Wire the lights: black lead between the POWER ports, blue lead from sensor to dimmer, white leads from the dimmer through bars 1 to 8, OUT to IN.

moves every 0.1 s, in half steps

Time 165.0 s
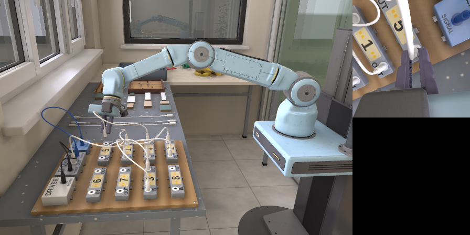C522 R438608480489584447402500519010e521543516

R500516500
R500522500
R500522500
R500522500
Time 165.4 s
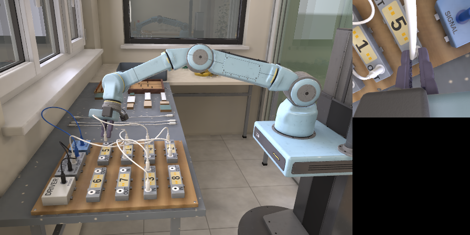C522 R438613480490584447402501519010e521546517

R500520500
R500522500
R500528500
R500532500501500498500
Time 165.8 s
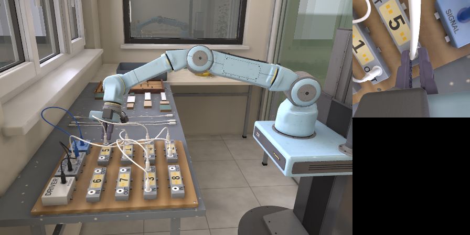C522 R438614480489583446402500520009e520547517

R500536500
R501532498
R500528500
R500516500
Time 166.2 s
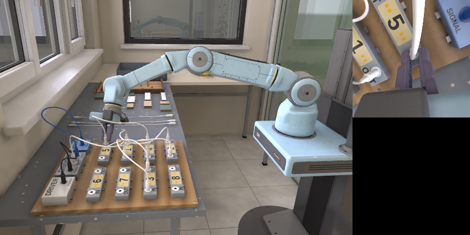C522 R438615480489583445402500520010e520548517

R500506500
R500504500
R500502500
hold
hold
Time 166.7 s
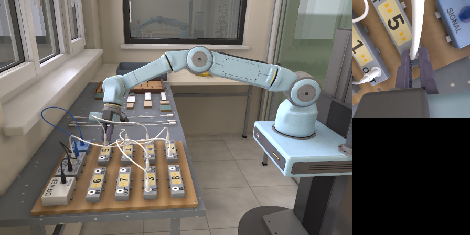C522 R438615480490584446402501520010e520548517

R500502500501500498511
R502502501
hold
R500500500
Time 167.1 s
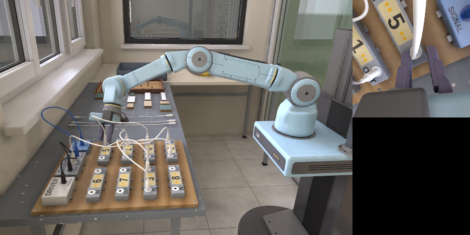C522 R438615480490584446402501520021e520548517

R501498498
R503498499
R506486502
R505468509
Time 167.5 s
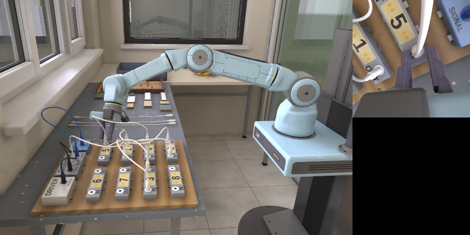C522 R439613480490584446402501520021e521546517

R505442513
R506418518502502501500
R512414527509508499505
R525430539521516496500
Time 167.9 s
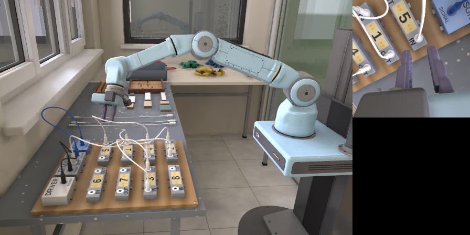C522 R441597486488586451403500524025e524534519

R540460554535522489500
R554486568544530484500
R561500578548536479500
R565502582549538475500
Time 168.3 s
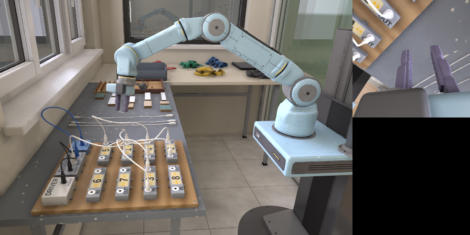C522 R453593501493598484412501547026e533517513

R566502580549536471500
R567502578548536468500
R568502576545536465500
R571504578542536461500
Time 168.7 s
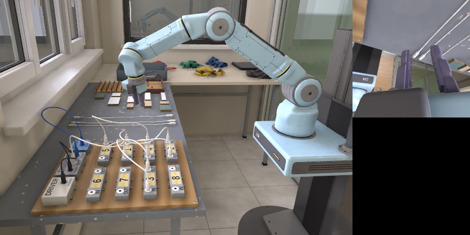C522 R468593518517597516428500570026e535514504

R571512578539538458500
R572522576537538455500
R570528571533536453500
R573532570530538450500
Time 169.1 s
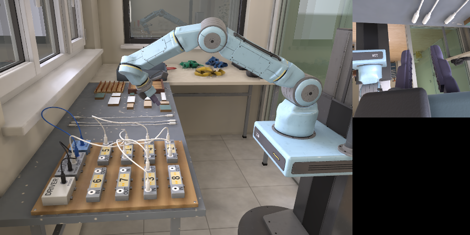C522 R483598534553579530451500587026e530523503

R568534566523536451500
R563540561519532454500
R550550547514526462500
R530562528507516477500
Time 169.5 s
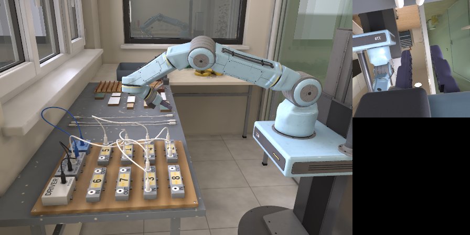C522 R495607546580555523472500596026e522539508

R515560515503508488500
R505546504
R500528500
R500512500
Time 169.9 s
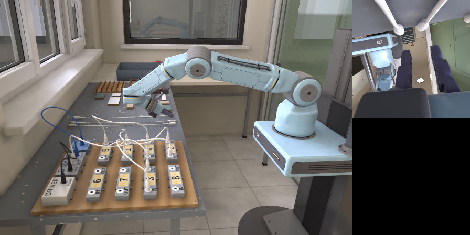C522 R496616547582553522474500597026e520548511

hold
hold
hold
R501510503
R502522505502498501500
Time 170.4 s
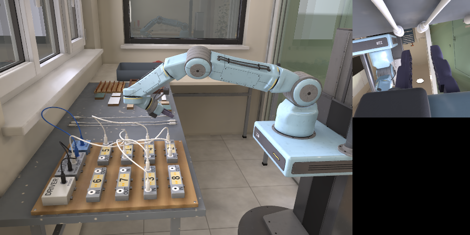C522 R497617547582553522474500597026e520549511

R503528508
R503528508500498500500
R503524508e496518498
R502518505500500500474
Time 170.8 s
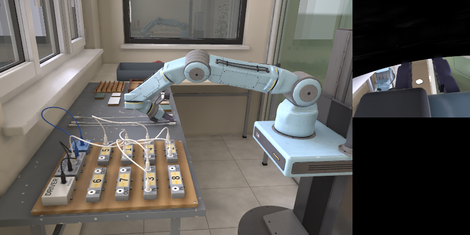C522 R497623549582553523473500596026e519552511

R500508506
R498502510
R499500508
R498500506
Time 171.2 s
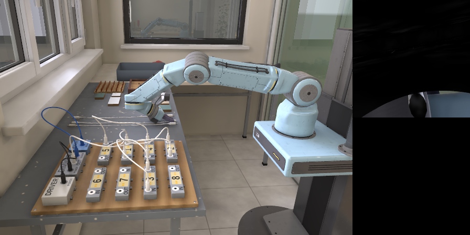C522 R497624551582553523473500596010e519554512

R498500506
hold
hold
hold
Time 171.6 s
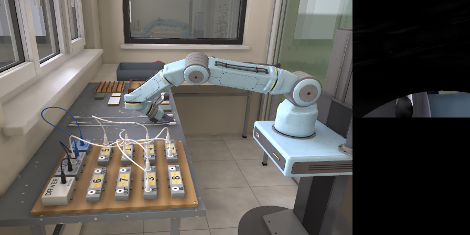C522 R497624551582553523473500596010e519554513

R504488500
R513474501
R528454501498500504500
R544440503498500506500
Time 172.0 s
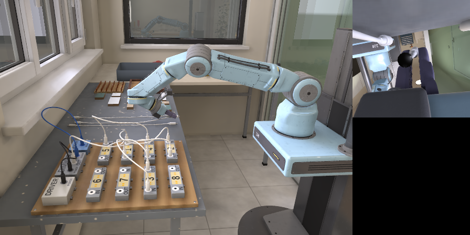C522 R501616552581554523473500596010e520547511

R566430504498500510500
R582434506496500514500
R592432508496500516500
R596432508495500517500
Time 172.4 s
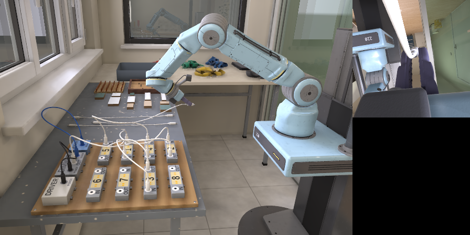C522 R520602553575563521473500596010e531520509

R589436501495502517500
R574438494494504519500
R533442473494506524500e575420488
R489450450494510530500
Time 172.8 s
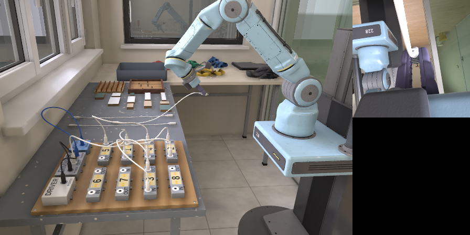C522 R531589549563576515477500597010e548498508

R448458428493512532500
R425462416492514534500
R414464410493516536500
R414466410495516537500
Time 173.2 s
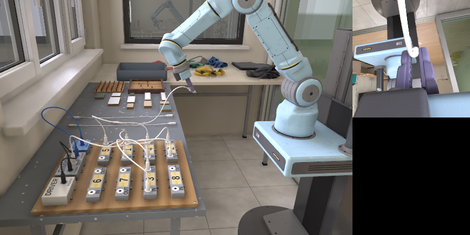C522 R515580531542590506487500599010e556491504

R417474409496516540500
R418484402496518540500
R421492399497518538500
R422498397499516539500
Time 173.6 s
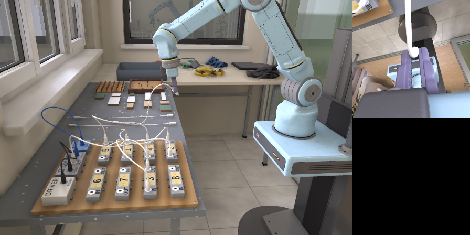C522 R498577509515599500500500600010e560489497

R421502399503516540500e505506446
R417504404503516540500e502514440
R411506408503516540500
R404506414504518541500
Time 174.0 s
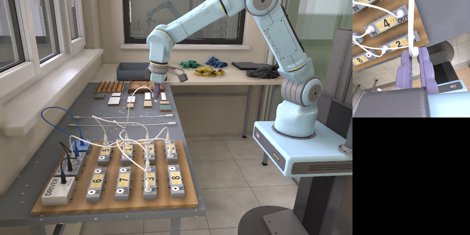C522 R479578489485599502513500599010e560492485

R402506418507518540500
R400508419508516538500
R399510420510516539500
R403512422510516537500
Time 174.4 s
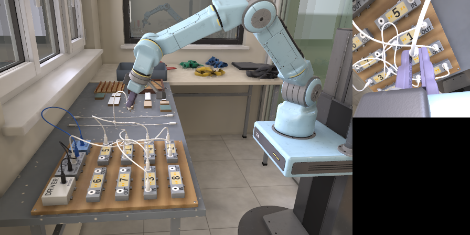C522 R458579471459591511526500597010e556503470

R412528426507512529500
R424550433507508520500
R437574443503504512500
R453590452
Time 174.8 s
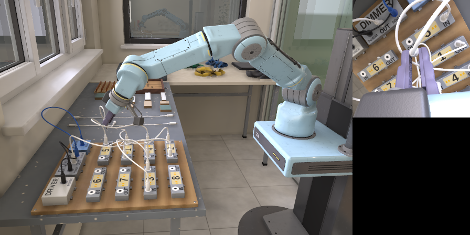C522 R443591456449584516531500595010e547522457

R468592473
R482586486
R493564495
R498542499
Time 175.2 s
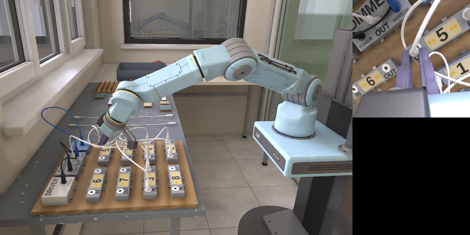C522 R439606453449584516531500595010e542535455

R502520501
hold
hold
R499500502
hold
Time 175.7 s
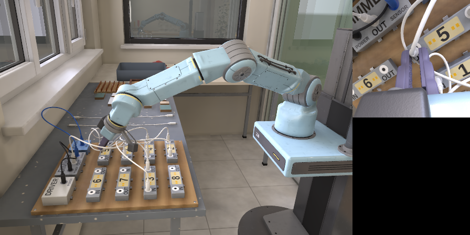C522 R440608453449584516531500595010e541536454

hold
hold
R498506499
R498514499501500503500
R498522499
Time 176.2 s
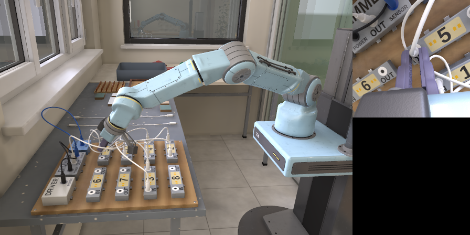C522 R439610453448584517530500595010e541538454

R500522500
R500522500
R500522500
R500522500
